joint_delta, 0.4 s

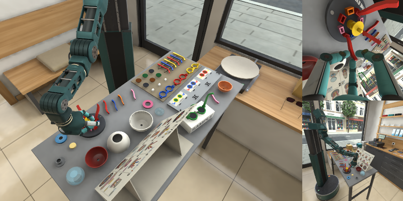R joints 12 54 40 -2 -93 -149, 556 -59 98, -47 42 -77, -55 55 63, 18, tips 0 -17 152, 15 9 152, -15 9 152. Torso joints 731. Base. Camera 1014 160 759, -65 5 -75, 7 100 1

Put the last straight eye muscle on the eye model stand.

R495568403500530503501t500500500i500500500m500500500
